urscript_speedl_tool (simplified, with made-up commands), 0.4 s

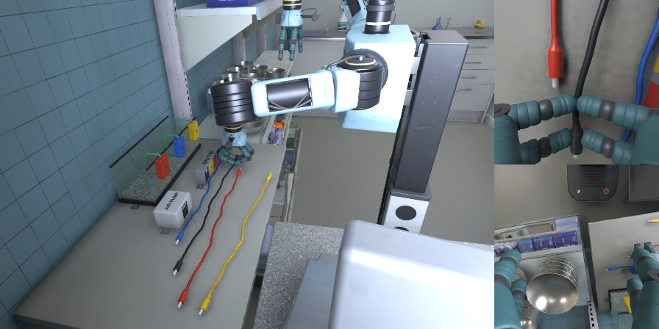R 141 220 1110, 0 100 0, -36 0 -93, 112, tips 19 -66 131, 19 66 131, -19 66 131, -19 -66 131. L -64 548 919, 0 100 -3, -99 0 17, 0, tips 19 7 108, 19 -7 108, -19 -11 107, -19 11 107. Base. Camera 1465, -2 51 86, 100 5 0

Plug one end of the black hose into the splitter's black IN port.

right: speedl(in_tool([0.001, 0.000, 0.000, 0.00, 0.00, 0.00]), a=5)
right: rq_move(0)
right: set_thumb([0.000, 0.000, 0.000])
right: set_index([0.000, 0.000, 0.000])
right: set_middle([0.000, 0.000, 0.000])
right: set_ring([0.000, 0.000, 0.000])
left: speedl(in_tool([0.087, 0.007, -0.019, 0.00, 0.00, -0.65]), a=5)
left: rq_move(255)
left: set_thumb([0.000, 0.000, 0.000])
left: set_index([0.000, 0.000, 0.000])
left: set_middle([0.000, 0.000, 0.000])
left: set_ring([0.000, 0.000, 0.000])
set_base([0.000, 0.000, 0.000])
